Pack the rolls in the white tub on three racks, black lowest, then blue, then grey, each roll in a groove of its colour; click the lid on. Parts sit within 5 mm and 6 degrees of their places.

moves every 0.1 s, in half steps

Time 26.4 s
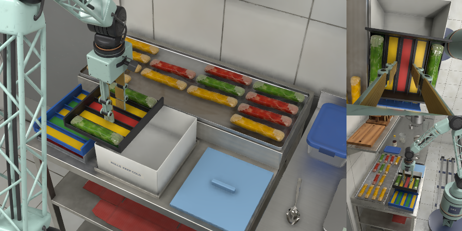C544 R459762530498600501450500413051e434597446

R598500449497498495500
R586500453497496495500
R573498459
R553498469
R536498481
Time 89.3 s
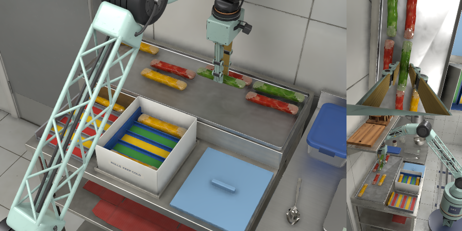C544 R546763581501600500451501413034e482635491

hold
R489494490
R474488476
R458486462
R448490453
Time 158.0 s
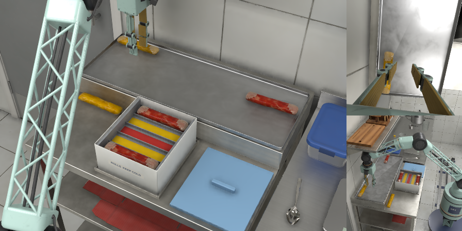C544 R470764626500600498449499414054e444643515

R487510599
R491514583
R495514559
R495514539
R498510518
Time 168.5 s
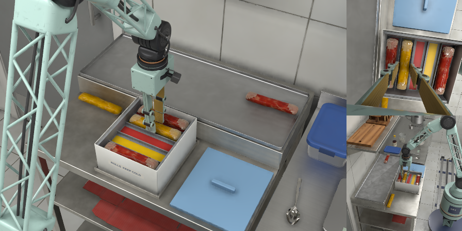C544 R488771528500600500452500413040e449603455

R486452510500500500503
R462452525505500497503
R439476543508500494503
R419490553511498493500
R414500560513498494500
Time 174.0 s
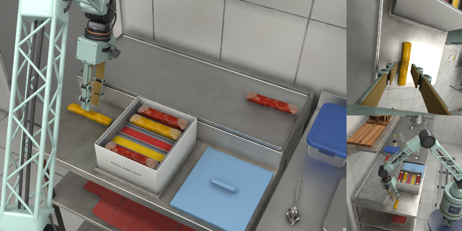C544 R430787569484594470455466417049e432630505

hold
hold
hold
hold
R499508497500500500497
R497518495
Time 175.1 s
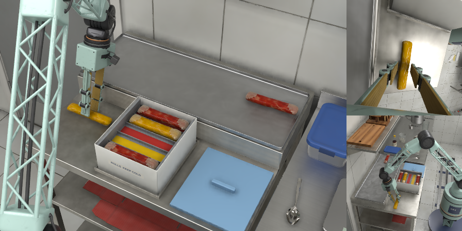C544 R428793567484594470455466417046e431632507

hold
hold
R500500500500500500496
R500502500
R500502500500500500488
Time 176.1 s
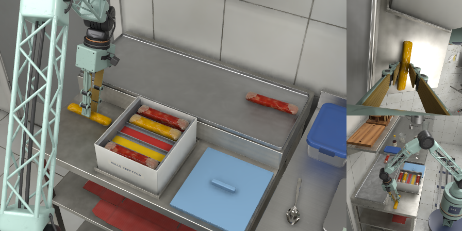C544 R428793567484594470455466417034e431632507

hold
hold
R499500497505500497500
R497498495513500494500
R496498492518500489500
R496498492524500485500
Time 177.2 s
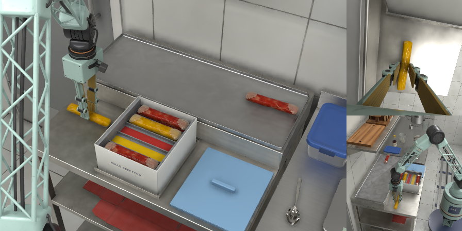C544 R427792564497600494452493412033e424619492

hold
R500500500500500500500
R500500500503500499500
R498502499505500497500
R497502497508500494500
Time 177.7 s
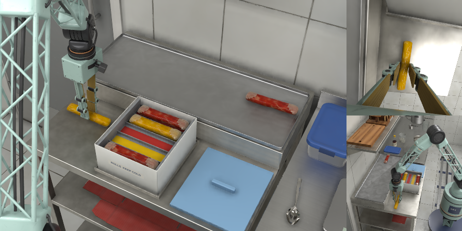C544 R427792564497600496452495412033e424618491

R496504494516500491500
R496506492521500488500
R497504490526500486500
R497504490526500486500
R496502492519500487500
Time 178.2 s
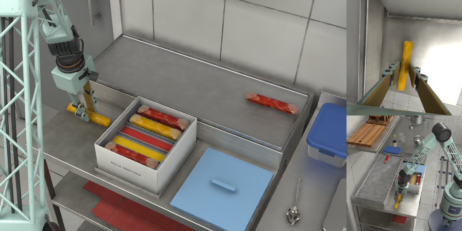C544 R426792562509598516453518414034e418612481

R497502495511500491500
R497502497508500494500
R499502496508500494500
R499502496509500492500
R496502494508500494500
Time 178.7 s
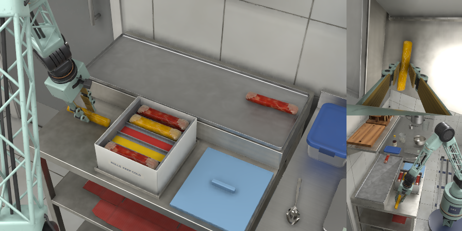C544 R426792561515595526454530416034e415610478

R497504497508500494500
R501504496506502494500
R499504497508500496500
R497504495506500496500
R500504494506500496500
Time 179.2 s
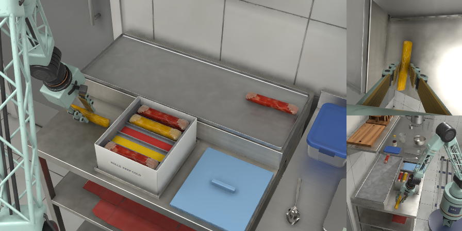C544 R425792560519592535456540420034e412610477

R499504496508500496500
R499504496508500496500
R497504495509500492500
R497504497511500493500
hold
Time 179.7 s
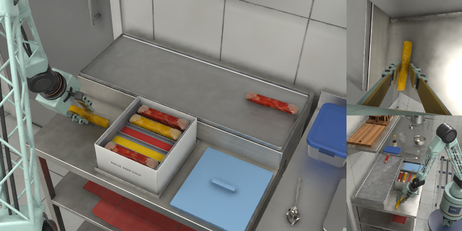C544 R424793559524587544459550424034e409610478

hold
hold
hold
R500502500500500500507
R501500498497502501500
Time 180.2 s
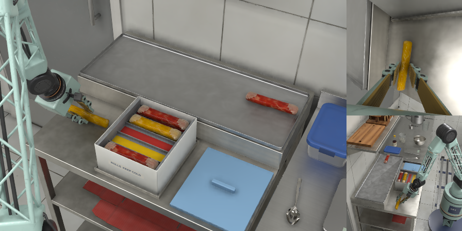C544 R424793559524586544459550424033e409610478

R499500497
R497498495497500501500
R496496492
R497494490
R494496492
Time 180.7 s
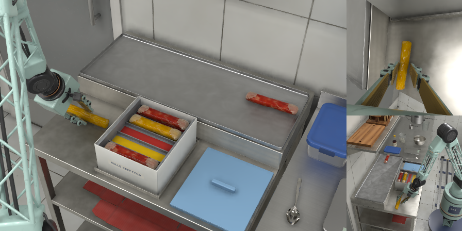C544 R423792558523587543458549423041e409609476

R494496492
R494496492
R495496490
R495498490
R495500490
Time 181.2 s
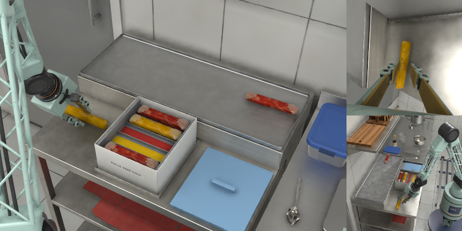C544 R422791555524587543458549424041e408608474

R495500490
R494502487
R493502489
R495502490
R497502490497500501500
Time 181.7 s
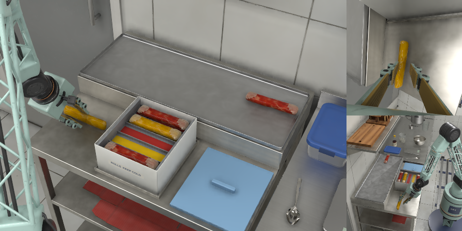C544 R420791552524587543458549424041e406608472

R495502490
R495502490
R494502492
R496502492
R497502495
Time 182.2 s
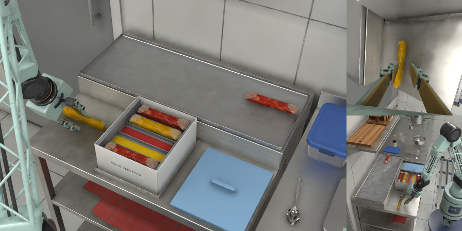C544 R419791550523587543458549423041e406607471

hold
hold
hold
R501496498497500501500
R499492497495500503504
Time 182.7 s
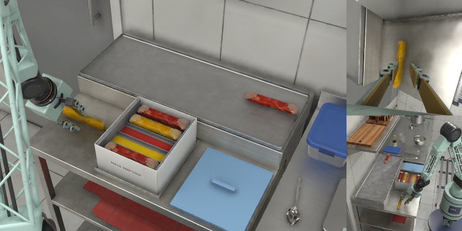C544 R419791550523588542458548423041e406607471

R501490498493500502500
R500492500492500504500
R500492500492500506500
R501492498490500505500
R502494501490500505500
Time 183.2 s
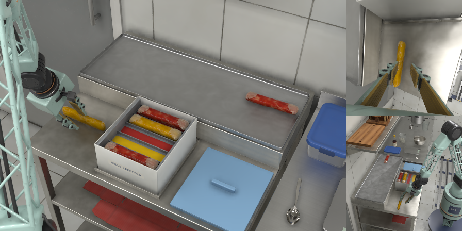C544 R419788549520591536457542420045e409605467

R505496504490500505500
R504496506490500505500
R502496507492500506500
R503496505492500506500
R504496506492500504500
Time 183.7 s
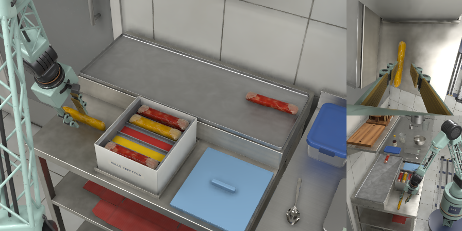C544 R420787550516595528455532417045e412605468

R503498505492500506500
R504498508489500507500
R507496511485500508500
R506496515482500509500
R507496517481500513500
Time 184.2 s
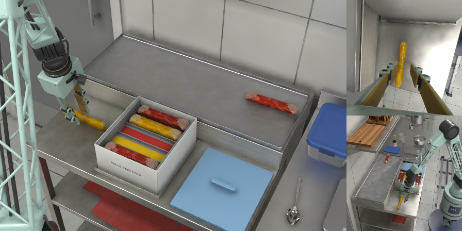C544 R421786553510598516453519414045e415607471

R510496520477500513500
R512496521474500514500
R508500520474500514500
R508500515478500514500
R505500510487500508500
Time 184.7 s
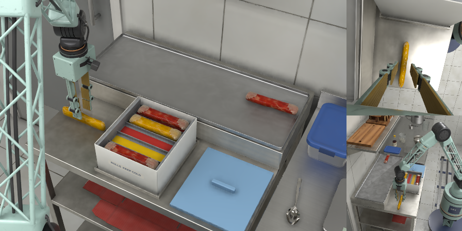C544 R423785558497600494452493412045e422614483

R504500506494500504500
R502500501497500501500
hold
hold
hold
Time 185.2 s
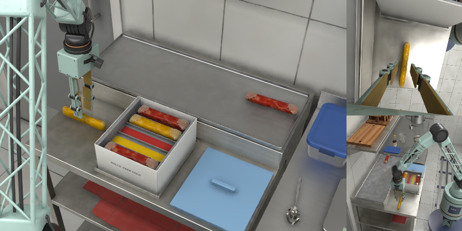C544 R424785559495599490452489413045e423615486

R498510499503500499495
R499518497504500499500
R499524497505500497500
R499524497505500497500
R497522497505500497500
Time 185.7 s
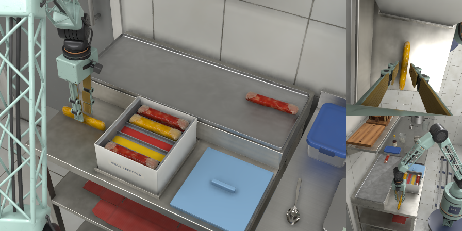C544 R423789558496600494452493412040e422616487

R499516496503500497486
R501510498503500499500
R500506500
R500506500500500500497
R500506500501500498500
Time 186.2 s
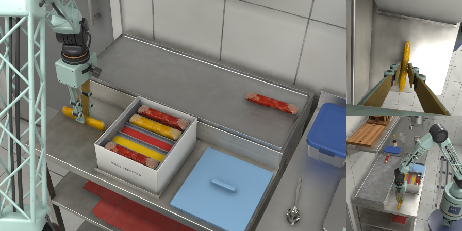C544 R423792558498600495452495412026e422616487

R501504498506500496500
R499504497513500492500
R498502493521500488500
R497502490525500487500
R496502492516500491500
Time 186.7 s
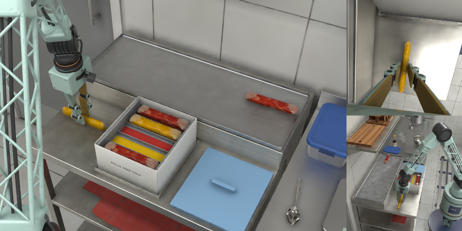C544 R423792557504600507452508413025e418612480

hold
R499500502
R500500500500500500500
R501500498505500497500
R497500495510500495500
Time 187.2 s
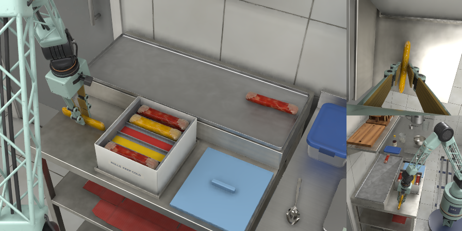C544 R423792556508599514453516413025e417611479

R497500495511500493500
R497500495511500493500
R497500497510500495500
R499500496511500493500
R499500497511500493500
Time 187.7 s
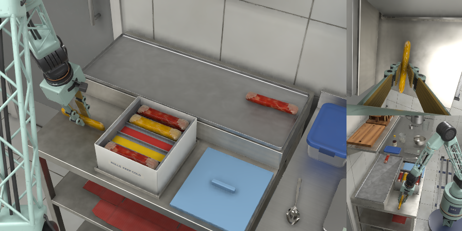C544 R422792555513596524454528416025e414609476

R497500495508500494500
R499502496508500494500
R499502497508500494500
R497500497508500496500
R499502496508500496500
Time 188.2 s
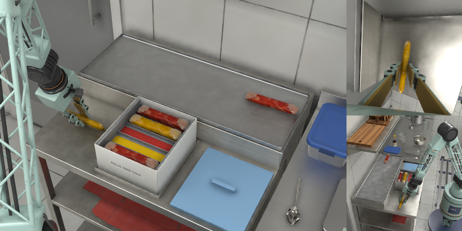C544 R422793554518593532456537418025e411608474

R499502496508500494500
R497502497508500494500
R497502497511500493500
R497502495513500494500
R496502494515500492500
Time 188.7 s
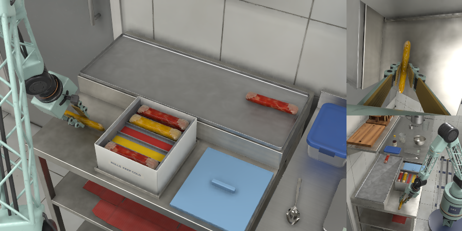C544 R421793553522588541458547422025e408609475

R497502495513502492500
R497502497513500494508
R498498499508500496500
R499496502503500499516
R500492500
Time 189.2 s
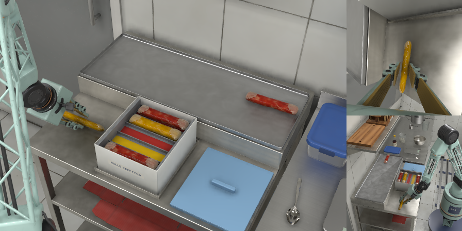C544 R420793553527583549460556427038e404610476

R501492498497500501508
R499492496495500503500
R500492494492500504500
R497494490490500505500
R495494490487500506506
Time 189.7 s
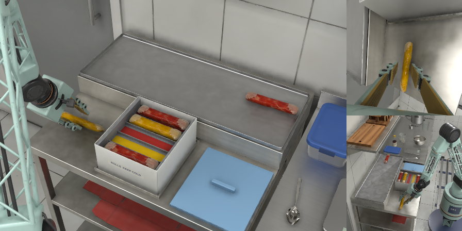C544 R420791551524586545459551424046e406608472

R496496492487500506500
R497494495490500505500
R498494499492500506500
R501494498490500505500
R501494498490500505500
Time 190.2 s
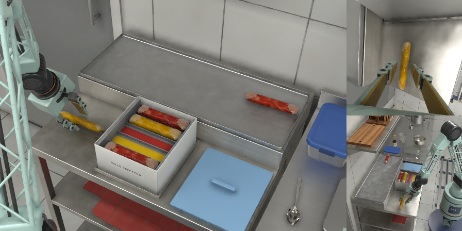C544 R420789550520591536457541420052e409606469

R498494499490500505503
R502494501490500505500
R502494501492500506500
R500494500492500506500
R499494502492500506500
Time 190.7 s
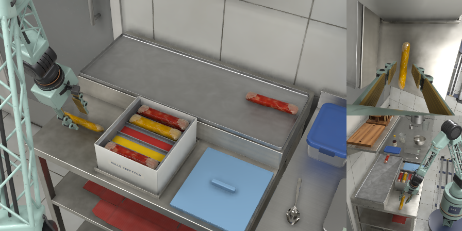C544 R420788550516594529455533417055e411605468

R501494503490500505500
R502496501490500505500
R499496502489500507500
R499496502485500508500
R501496504482500511500
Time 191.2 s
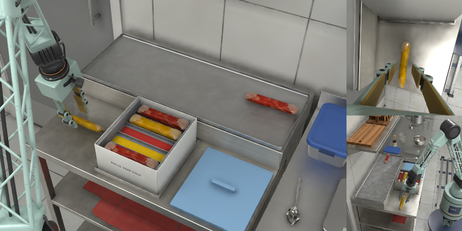C544 R420786551511598518453521414055e414606469

R501500504479500512500
R503504503478500514500
R501506504481500513500
R501504503487500508500
R500502500492500504500
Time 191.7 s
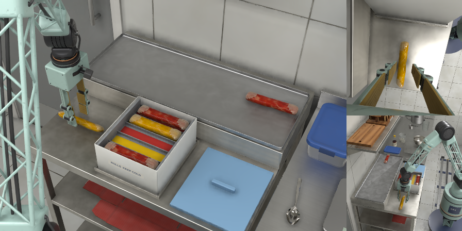C544 R420786552501600502452502412055e418610477

hold
hold
hold
R503502505492500504492
R504502512482498509500
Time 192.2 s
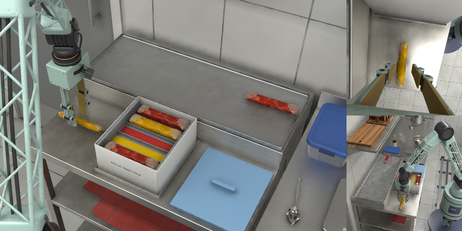C544 R420786552500600499452499412055e419611479

R510504520474498514500
R511502518471500516500
R509504518473500516500
R504506512478498514500
R503516505487500508500
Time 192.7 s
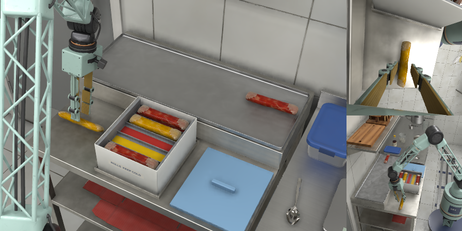C544 R422787556488597477455474415047e426621495

R499526497
R497530495497500501500
R496524494
R497514497
R499504497
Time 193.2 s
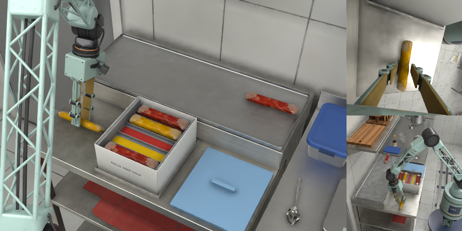C544 R422793555485595472455468416047e427626500

hold
R500500500501500498495
hold
R501502498500500500500
R501502498
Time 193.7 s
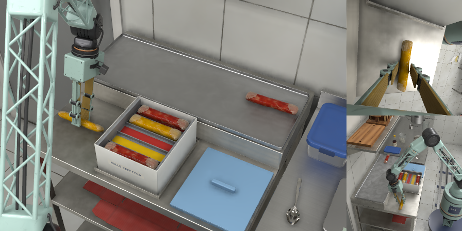C544 R422793555486595473455469416042e427625500

hold
hold
R500500500500500500491
hold
R500502500
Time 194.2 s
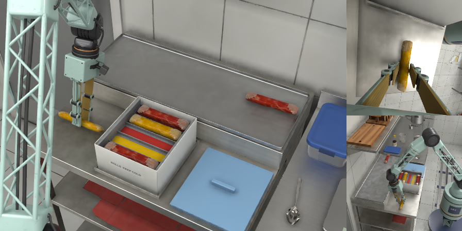C544 R422793555485595473455469416037e427625500

hold
hold
hold
R499500497505500497500
R499500497513500494500
